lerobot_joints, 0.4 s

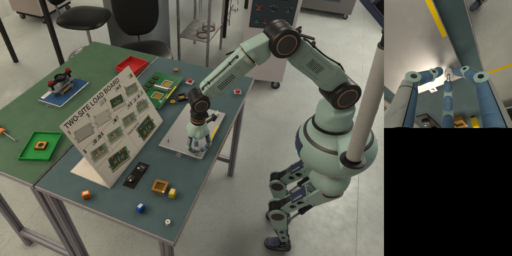R joints -23 37 89 -4 46 -88, 498 218 37, 0 0 -100, -41 91 0, 24, tips 0 -20 146, 17 10 146, -17 10 147. Torso joints 275. Base. Camera 338 1099 987, 15 -71 -68, -98 -21 1
{"j1.pos": -23.0, "j2.pos": 37.5, "j3.pos": 88.9, "j4.pos": -4.4, "j5.pos": 46.3, "j6.pos": -88.3, "grip.pos": 17, "thumb_x.pos": 0.0, "thumb_y.pos": -19.9, "thumb_z.pos": 146.5, "index_x.pos": 17.4, "index_y.pos": 10.0, "index_z.pos": 146.5, "middle_x.pos": -17.1, "middle_y.pos": 9.9, "middle_z.pos": 146.7, "t1.pos": 274.8, "forward.pos": 0.0, "left.pos": 0.0, "turn_left.pos": 0.0}

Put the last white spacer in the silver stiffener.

{"j1.pos": -23.1, "j2.pos": 34.7, "j3.pos": 88.4, "j4.pos": -4.2, "j5.pos": 49.7, "j6.pos": -88.4, "grip.pos": 18, "thumb_x.pos": 0.0, "thumb_y.pos": -21.0, "thumb_z.pos": 146.5, "index_x.pos": 17.9, "index_y.pos": 10.1, "index_z.pos": 146.4, "middle_x.pos": -18.3, "middle_y.pos": 10.8, "middle_z.pos": 146.8, "t1.pos": 274.8, "forward.pos": 0.0, "left.pos": 0.0, "turn_left.pos": 0.0}
